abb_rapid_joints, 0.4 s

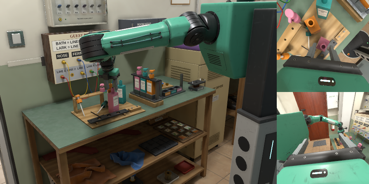R joints 32 22 -3 129 -61 84 -27, 382 -101 519, -27 96 -7, 96 27 4, 110. L joints 36 81 -52 105 -95 62 -23, 505 486 162, 19 -18 -96, -68 -73 0, 46. Torso joints 751. Base. Camera -809 821 594, 88 -33 -32, -36 -93 -2
T_ROB_R: MoveAbsJ [32.5,22.0,-3.0,129.1,-61.3,83.9,-26.9], vmax, fine, tool0;
T_ROB_R: g_MoveTo 110.0;
T_ROB_L: MoveAbsJ [35.6,81.4,-52.3,105.3,-95.2,61.9,-22.6], vmax, fine, tool0;
T_ROB_L: g_MoveTo 45.5;
Set_torso [751.1];
Set_base [0.0,0.0,0.0];

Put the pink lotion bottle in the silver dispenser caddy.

T_ROB_L: MoveAbsJ [34.9,80.1,-52.8,104.4,-96.6,60.9,-22.3], vmax, fine, tool0;
Set_base [0.0,0.1,0.0];
